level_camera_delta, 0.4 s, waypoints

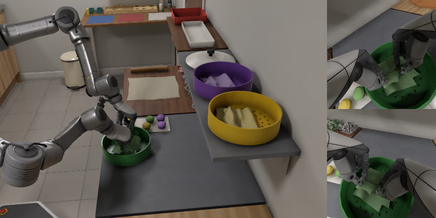R -203 854 1091, -17 88 44, 98 20 -1, 0, tips 17 41 134, 18 59 135, 7 49 70, -11 45 62. L -200 852 1153, -22 96 -17, -97 -20 12, 0, tips 18 -44 134, 18 -59 135, 7 -49 68, -11 -47 60. Base. Camera 919, -1 54 84, 100 3 0

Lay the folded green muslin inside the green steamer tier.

R499513500500500501500t500506498i501495498m500500499r500501499 L499516501500500500501t501488496i502513495m500500500r500500500 B499500500
